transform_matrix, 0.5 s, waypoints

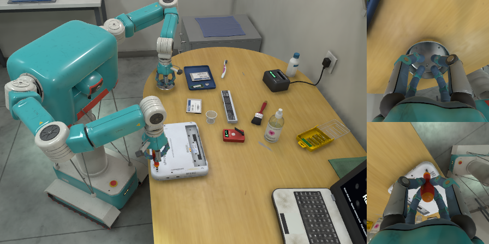R 566 -205 874, -1 2 -100, -70 72 3, 17, tips 0 -15 121, 14 0 122, 0 14 122, -16 0 122. L 332 292 775, 0 0 -100, 58 -82 0, 22, tips 0 17 123, 18 0 123, 0 -18 123, -18 0 123. Base. Camera 921 -764 1674, -30 65 -69, 90 44 3
right matrix: -0.716 -0.698 -0.013 0.566 -0.699 0.715 0.023 -0.205 -0.007 0.026 -1.000 0.874; gripper: 0.017; thumb: 0.000 -0.015 0.121; index: 0.014 0.000 0.122; middle: 0.000 0.014 0.122; ring: -0.016 0.000 0.122
left matrix: 0.818 0.575 -0.003 0.332 0.575 -0.818 0.001 0.292 -0.002 -0.002 -1.000 0.775; gripper: 0.022; thumb: 0.000 0.017 0.123; index: 0.018 0.000 0.123; middle: 0.000 -0.018 0.123; ring: -0.018 0.000 0.123
base: 0.000 0.000 0.000

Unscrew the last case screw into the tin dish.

right matrix: 0.298 -0.954 -0.028 0.567 -0.955 -0.298 0.001 -0.206 -0.009 0.026 -1.000 0.872; gripper: 0.002; thumb: 0.000 0.015 0.098; index: -0.025 0.007 0.086; middle: 0.005 -0.025 0.083; ring: 0.023 0.008 0.087
left matrix: 0.818 0.576 -0.003 0.332 0.576 -0.818 0.001 0.292 -0.002 -0.002 -1.000 0.775
